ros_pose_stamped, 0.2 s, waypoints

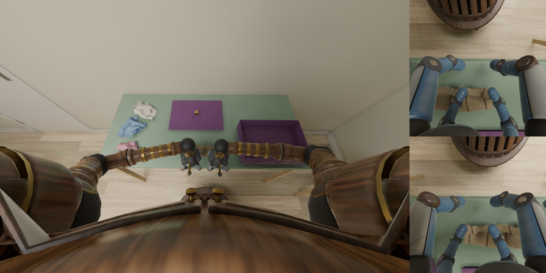R 377 -87 860, 0 0 -100, 71 70 0, 74, tips 0 -47 179, 47 0 178, 0 47 179, -46 0 178. L 382 87 861, -1 0 -100, -71 71 0, 74, tips 0 47 179, 47 0 179, 0 -46 179, -46 0 179. Base. Head 0 62. Camera 99 0 1785, 47 0 -88, 0 -100 0
right_pose: {position: {x: 0.3772, y: -0.0867, z: 0.8605}, orientation: {x: 0.384, y: 0.923, z: -0.002, w: 0.000}}
right_gripper: {position: 0.0739}
right_thumb: {thumb_x: 0.0000, thumb_y: -0.0469, thumb_z: 0.1786}
right_index: {index_x: 0.0468, index_y: -0.0004, index_z: 0.1784}
right_middle: {middle_x: -0.0004, middle_y: 0.0466, middle_z: 0.1786}
right_ring: {ring_x: -0.0464, ring_y: -0.0003, ring_z: 0.1785}
left_pose: {position: {x: 0.3819, y: 0.0873, z: 0.8610}, orientation: {x: 0.383, y: -0.924, z: -0.001, w: 0.002}}
left_gripper: {position: 0.0736}
left_thumb: {thumb_x: 0.0000, thumb_y: 0.0468, thumb_z: 0.1791}
left_index: {index_x: 0.0470, index_y: 0.0001, index_z: 0.1788}
left_middle: {middle_x: 0.0000, middle_y: -0.0464, middle_z: 0.1787}
left_ring: {ring_x: -0.0465, ring_y: -0.0004, ring_z: 0.1792}
base: {forward: 0.0000, left: 0.0000, turn_left: 0.000}
head: {pan: 0.000, tilt: 1.083}

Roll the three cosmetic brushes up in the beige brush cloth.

right_pose: {position: {x: 0.4152, y: -0.0977, z: 0.8643}, orientation: {x: 0.385, y: 0.923, z: -0.003, w: 0.000}}
right_gripper: {position: 0.0757}
right_thumb: {thumb_x: 0.0000, thumb_y: -0.0479, thumb_z: 0.1786}
right_index: {index_x: 0.0469, index_y: -0.0004, index_z: 0.1783}
right_middle: {middle_x: -0.0004, middle_y: 0.0472, middle_z: 0.1786}
right_ring: {ring_x: -0.0470, ring_y: -0.0003, ring_z: 0.1785}
left_pose: {position: {x: 0.4217, y: 0.0996, z: 0.8640}, orientation: {x: 0.382, y: -0.924, z: -0.002, w: 0.004}}
left_gripper: {position: 0.0754}
left_thumb: {thumb_x: 0.0000, thumb_y: 0.0477, thumb_z: 0.1791}
left_index: {index_x: 0.0471, index_y: 0.0001, index_z: 0.1787}
left_middle: {middle_x: 0.0000, middle_y: -0.0468, middle_z: 0.1793}
left_ring: {ring_x: -0.0466, ring_y: -0.0003, ring_z: 0.1793}
base: {forward: -0.0001, left: -0.0007, turn_left: 0.001}
head: {pan: 0.002, tilt: 1.083}
